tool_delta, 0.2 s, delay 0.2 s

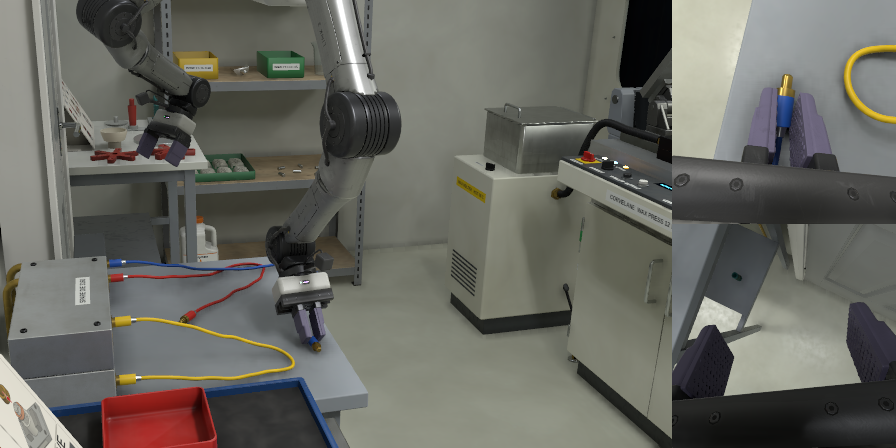R -403 471 1852, -38 81 -45, -77 -1 64, 94. L -24 643 1288, 26 71 -65, -93 0 -37, 14. Base. Camera 666, 1 32 95, 100 -3 0

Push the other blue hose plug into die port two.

R500500500 L516525468488500511486 B500500500
